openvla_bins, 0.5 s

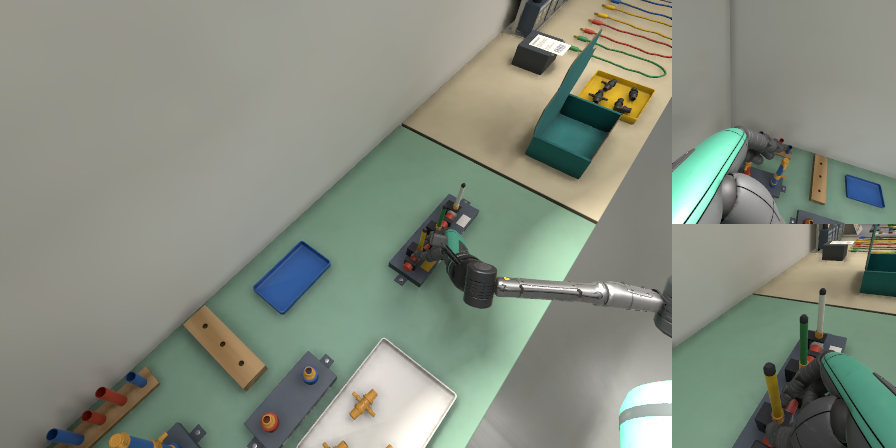R 196 56 885, -51 17 84, 53 -71 47, 8, tips 16 31 124, 16 64 125, 7 45 65, -10 42 58, -22 41 53. L -205 258 237, 34 -17 92, 94 4 -34, 96, tips 15 12 123, 21 -106 124, 4 -106 125, -13 -107 122, -28 -104 102. Base. Camera 832, -4 -57 -82

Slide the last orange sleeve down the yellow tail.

126 101 89 128 128 128 36 127 126 128 127 130 129 128 127 132 128 126 131 128 127 131 128 128 128 128 128 128 255 128 128 128 128 128 128 128 128 128 128 128 128 128 128 128 128 128 128
